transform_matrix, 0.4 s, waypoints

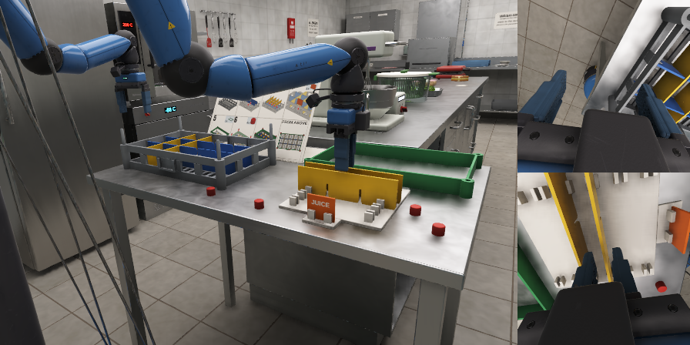R 335 -559 96, 0 1 -100, -97 25 0, 24. L 600 199 172, 0 0 -100, 0 -100 0, 94. Base. Camera -433 -648 327, 89 34 -31, 34 -94 -5
right matrix: -0.253 -0.967 0.003 0.335 -0.967 0.253 0.006 -0.559 -0.007 -0.002 -1.000 0.096; gripper: 0.024
left matrix: 1.000 0.001 -0.001 0.600 0.001 -1.000 -0.001 0.199 -0.001 0.001 -1.000 0.172; gripper: 0.094
base: 0.000 0.000 0.000

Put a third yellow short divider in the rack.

right matrix: -0.253 -0.967 -0.008 0.335 -0.967 0.253 0.000 -0.559 0.002 0.007 -1.000 0.042
